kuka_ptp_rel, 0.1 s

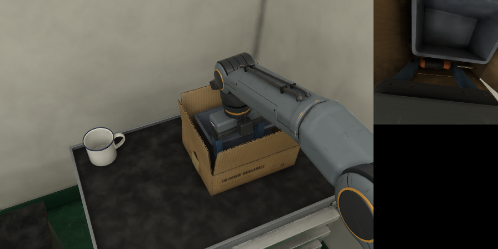R joints -43 47 64 -5 74 -1, 565 475 86, 0 -12 -99, 72 -69 8, 101. Torso joints 689. Camera -37 366 858, 62 27 -73, 38 -92 -2

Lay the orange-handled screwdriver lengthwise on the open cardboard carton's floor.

PTP_REL {A1 -0.01, A2 0.58, A3 0.62, A4 -0.08, A5 -1.11, A6 0.10}
GRIP(91.9)
